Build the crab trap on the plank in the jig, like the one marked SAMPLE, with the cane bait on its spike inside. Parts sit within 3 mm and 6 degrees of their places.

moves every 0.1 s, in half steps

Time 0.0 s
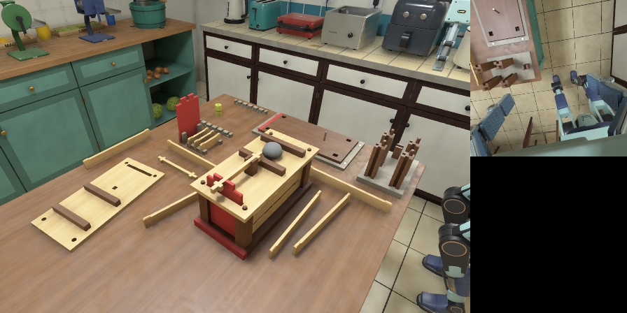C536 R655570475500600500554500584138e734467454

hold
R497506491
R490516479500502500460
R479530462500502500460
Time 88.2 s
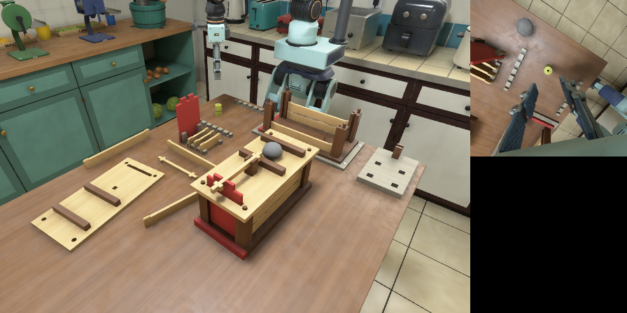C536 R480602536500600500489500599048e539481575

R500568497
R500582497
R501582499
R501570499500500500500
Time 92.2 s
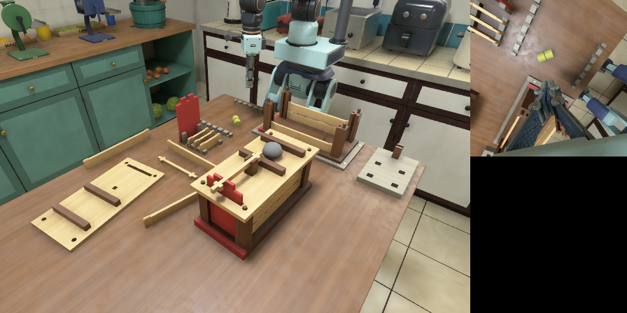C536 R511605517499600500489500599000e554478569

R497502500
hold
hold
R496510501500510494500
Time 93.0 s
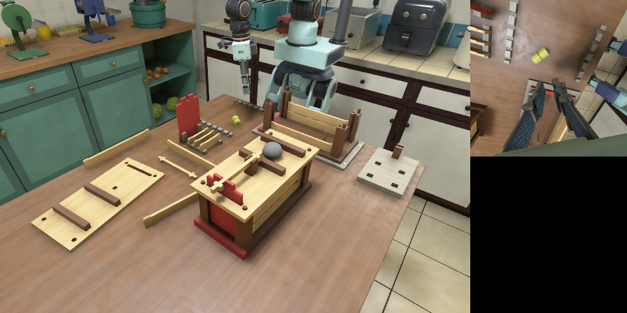C536 R508611519514599498516500599025e546482566

R490526504495542477532
R490524501492542477500
R490522504490540479500
R490522504490540481500
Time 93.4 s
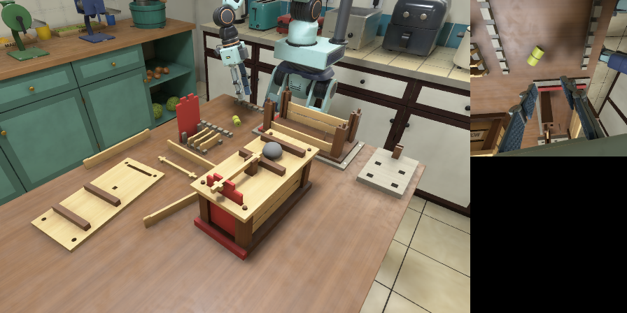C536 R506617519528595486546500589050e536487566

R489522503488542481500
R490522501486542480500
R489522503486540483500
R490522504485540484500
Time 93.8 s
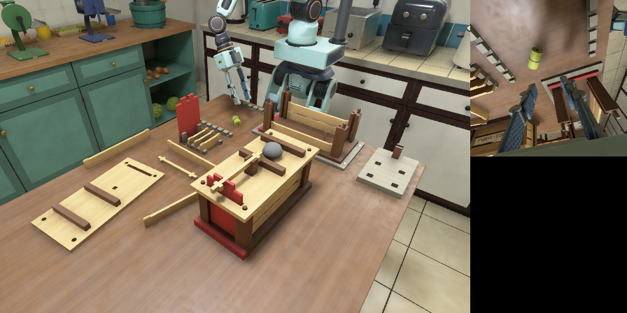C536 R504622520533588467571500570050e528490571

R489522503483542486500
R489522503480542488500
R489524503480542488500
R486524503479540490500
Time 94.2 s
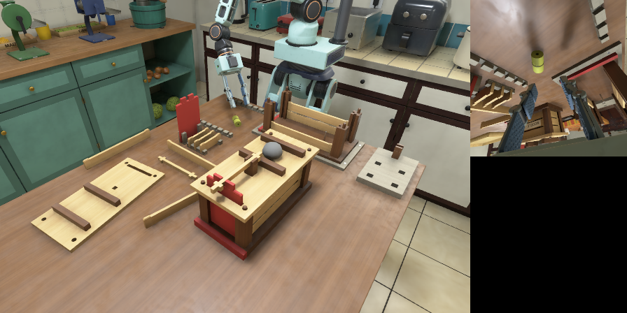C536 R501627520527579445590500544050e518493579

R486526503480538491500
R486524505483532494500
R489520506487524496500
R494512503493512498500
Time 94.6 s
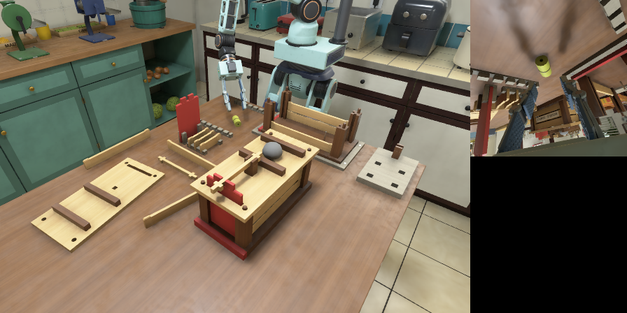C536 R499632521517571432597500524050e509499588

hold
hold
hold
R501516499
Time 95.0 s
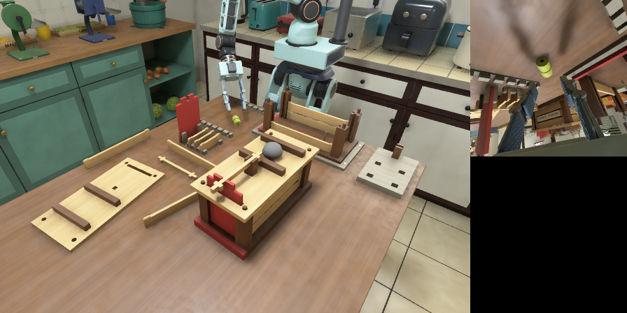C536 R499632521516571431597501524050e508499589

R500532497
R499544499
R497546500
R500540500
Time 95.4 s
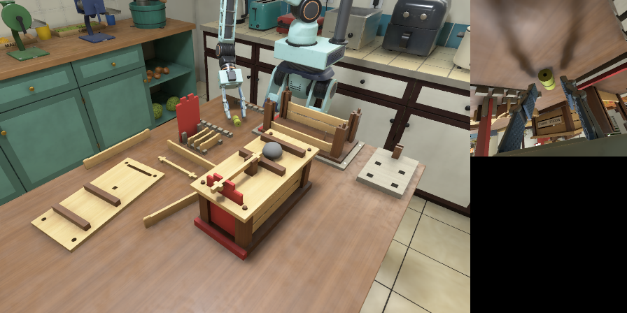C536 R499642521517571431597500524050e503507588

R500528500500500500500
R500514500
hold
R500500500
R500500500500500500460
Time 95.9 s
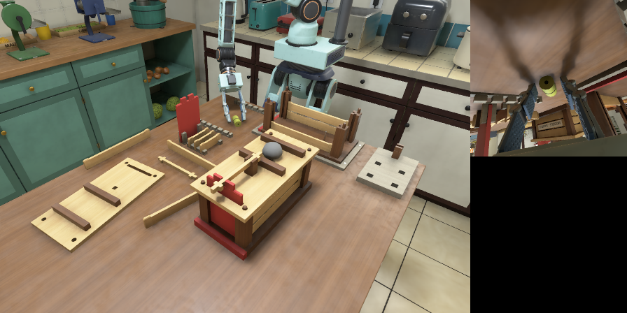C536 R499644521517571431597500524050e501510587

R500500500500500500460
R500500500500500500460
R500500500500500500460
R500500500500500500469
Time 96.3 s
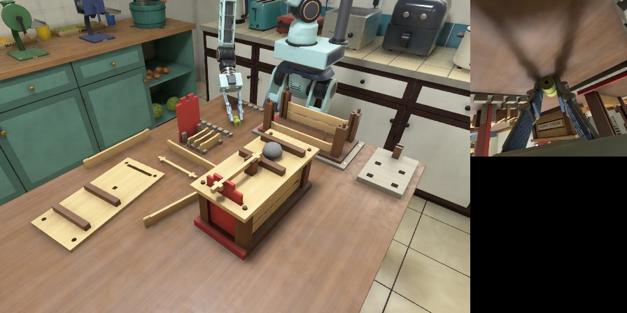C536 R499644521517571431597500524025e501510587

hold
hold
hold
R500482500
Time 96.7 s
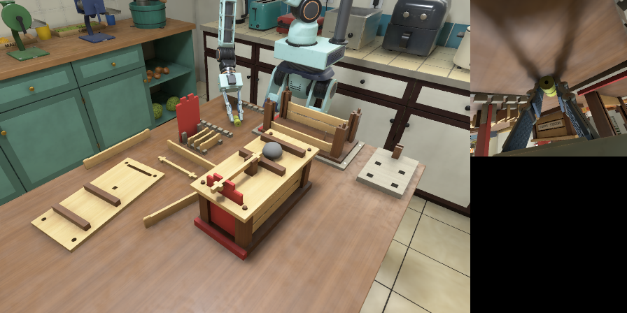C536 R499644521517571431597500524025e501510587

R501462499
R509442497503494500500
R519430490506486500500
R534418481508470503500
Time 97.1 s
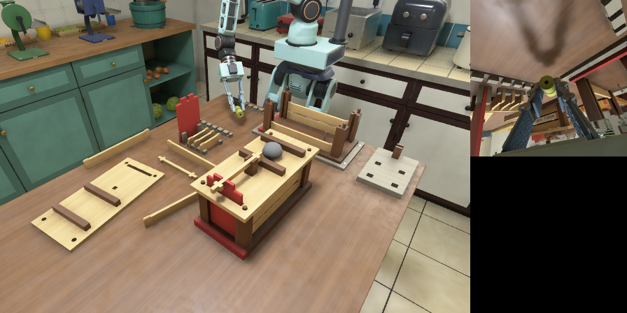C536 R500633520519572434596500528025e509499587

R547412474513454504500
R550418474517446509500
R548430475518444510500
R546436478517442512500
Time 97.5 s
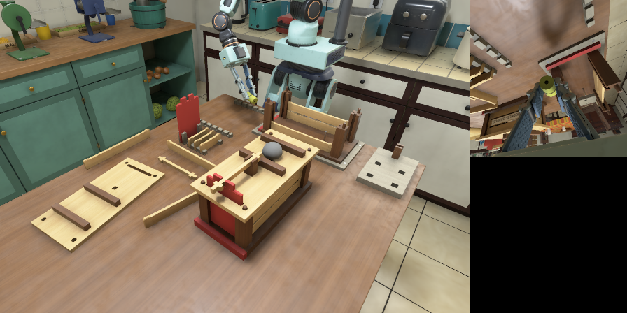C536 R511615514536580453579501561025e526487578

R541442479514442512500
R537446481511442514500
R537452481510442516500
R536462482508444517500
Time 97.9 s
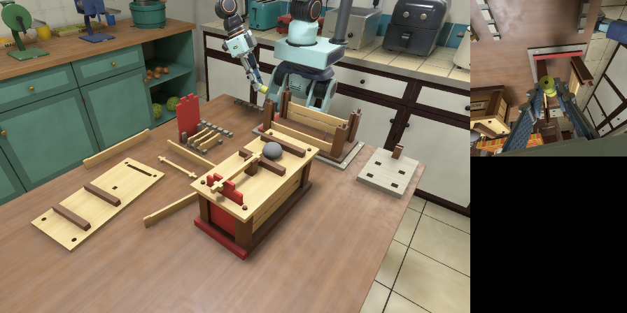C536 R520602510541589481541500591025e537483572

R533470482507444518500
R530478485504444518500
R530486485503442517500
R527494485501442518500
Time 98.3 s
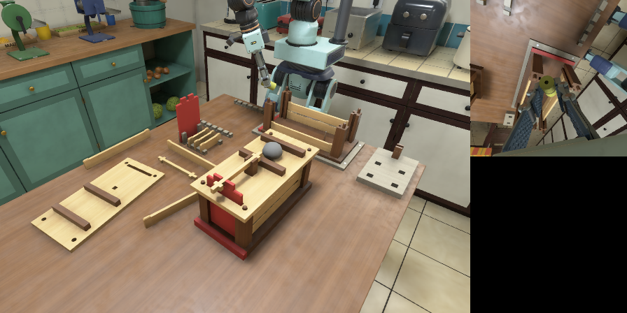C536 R527598506532595500498500600025e543482568

R524500485498444518500
R526502486496444518500
R526502486493444518500
R526502486491446517500
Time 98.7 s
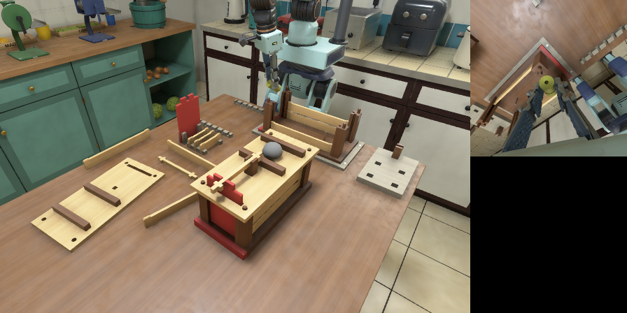C536 R532598503516598508457500590025e550481565

R524502485491446517500
R524502485488444517500
R526502486486444514500
R524504485484444513500
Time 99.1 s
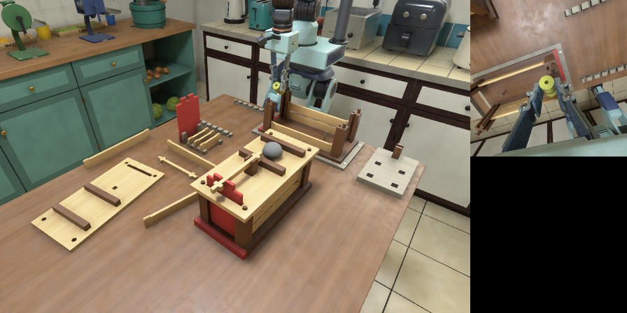C536 R538599500502600502423500564025e555479567

R524506485483444511500
R526508483483444508500
R526508483482444507500
R526508483482446504500
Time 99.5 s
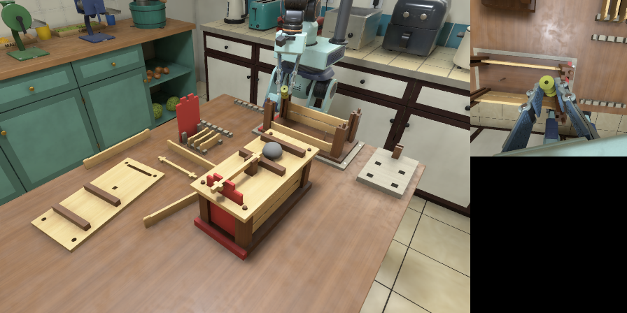C536 R542600496497599490405500531025e557476571

R527510485482446504500
R527512485480444503500
R529512483480444500500
R529512483482444496500
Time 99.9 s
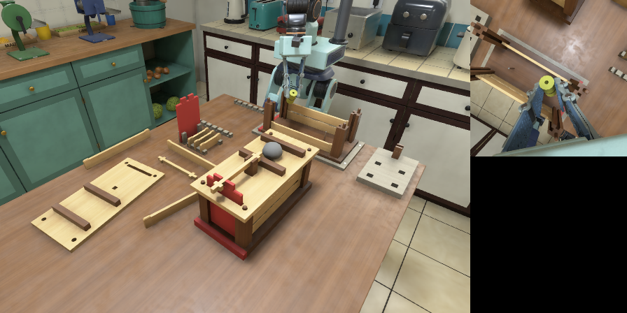C536 R549603492504597474401499484025e554475574

R529514483482444493500
R531516483480442491500
R531516483482442490500
R531516481483444488500
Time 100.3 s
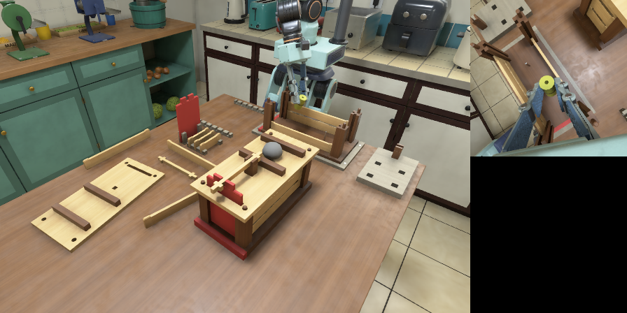C536 R556607488522592467417500444025e539481575

R531516481485444487500
R533518482485444484500
R536520482486444483500
R536520482489444483500
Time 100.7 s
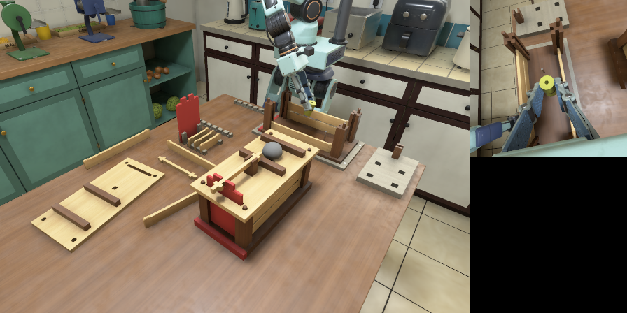C536 R564611484545585473448500414025e519496573

R537522481490444481500
R538524479493444482500
R541528479495444480500
R544530479496448482500
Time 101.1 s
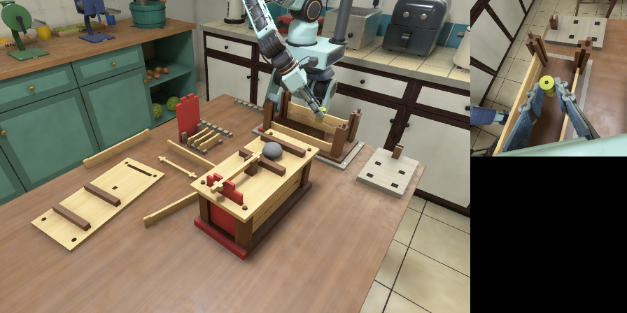C536 R572616480565576493489500401025e508519562

R540534481499454484500
R530530485500468489500
R520526492500482494500
R509514497499492499500
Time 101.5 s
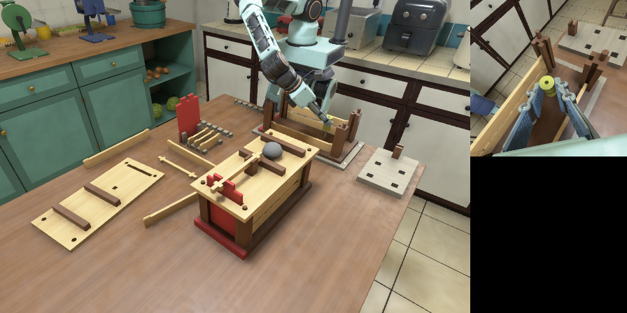C536 R578622477570571508511500401025e511536550

hold
hold
R501504501
R501510501
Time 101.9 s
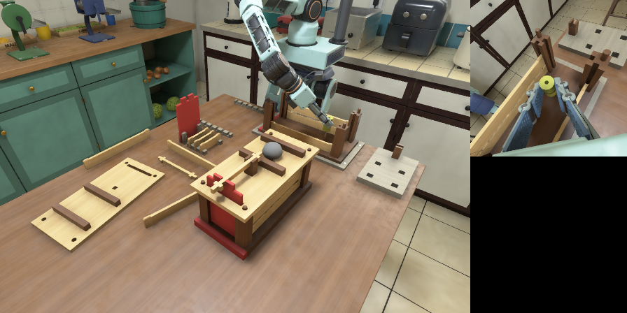C536 R578623477570571507511500401025e511536549

R501516501
R500518500
R500520500
R500524500
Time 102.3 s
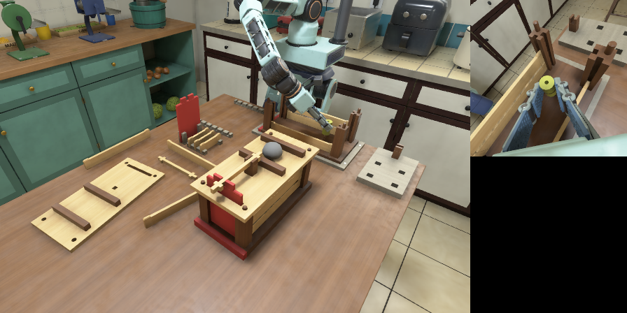C536 R578627477570571508511500401025e511538549

R500532500
R500538500
R500534500
R500522500500500503500
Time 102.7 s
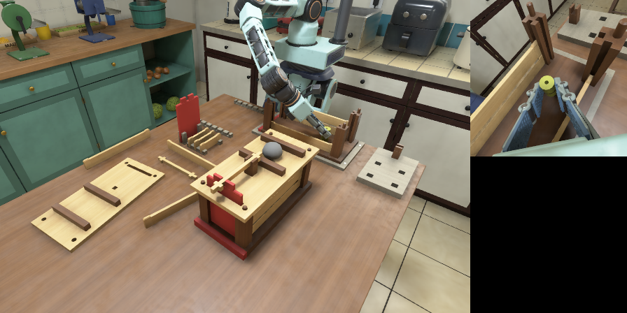C536 R578634477570571508511500401025e511543547

R500510500
hold
hold
R499504499500500500514
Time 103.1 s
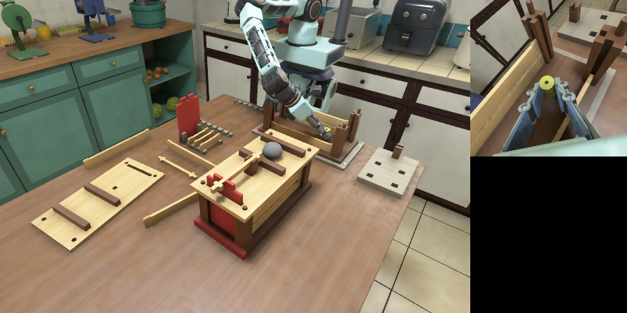C536 R578635477570571508511500401025e511543547

hold
hold
hold
hold
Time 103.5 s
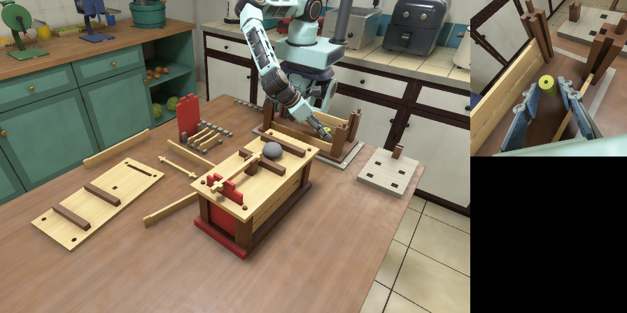C536 R578635477570571508511500401039e511544547

R500500500
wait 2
R500480500
R497458500
R483440500499506501500
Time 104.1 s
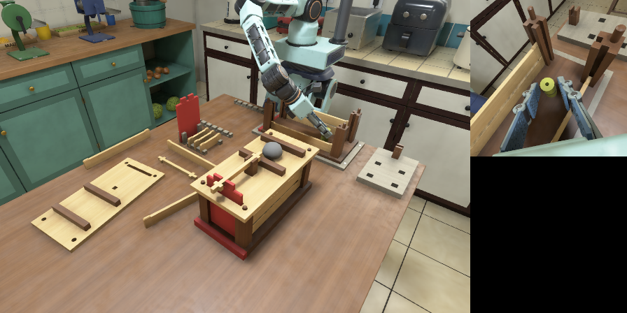C536 R578631477570571508511500401039e511541548

R465434498499514504478
R438452496501528510500
R418480493503542514500
R412498493503550514500
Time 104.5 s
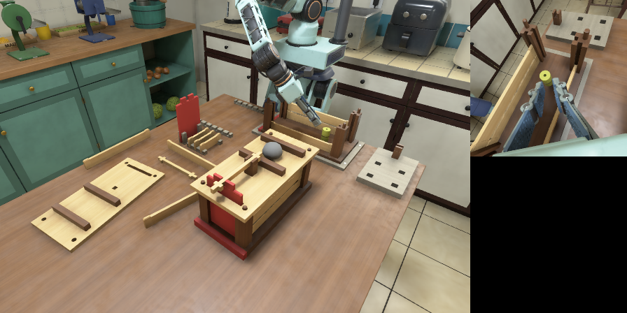C536 R565621476564576494490500401017e507527558

R419504495504552516500
R424506493505552517500
R427504493505552517500
R428506495507552516500
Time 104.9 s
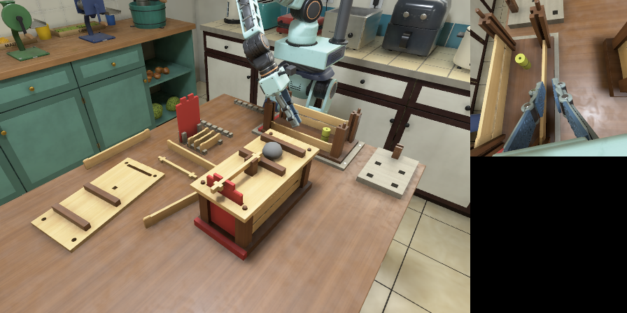C536 R550622475551583476457500410017e508515566

R432508496511550514500
R435508496513550513500
R436508495513550513500
R435508496513552513500
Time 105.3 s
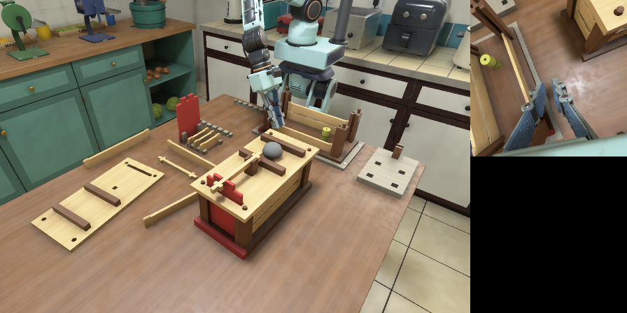C536 R533624475528590466422501437017e516504565

R436506495514550512500
R436506495515550510500
R436506498515552507500
R436506498517552506500
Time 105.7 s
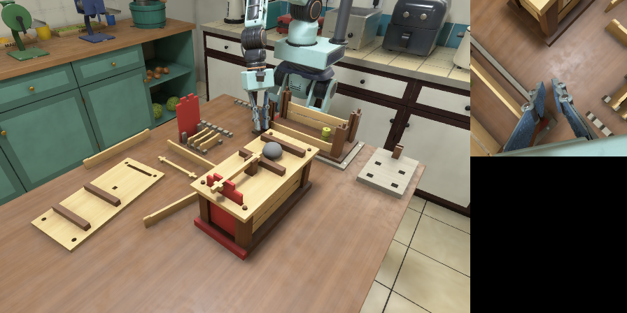C536 R519625474510595469404500472017e527499558

R436506498518550504500
R435508496517550503500
R434510498517552503500
R431508498517550500500
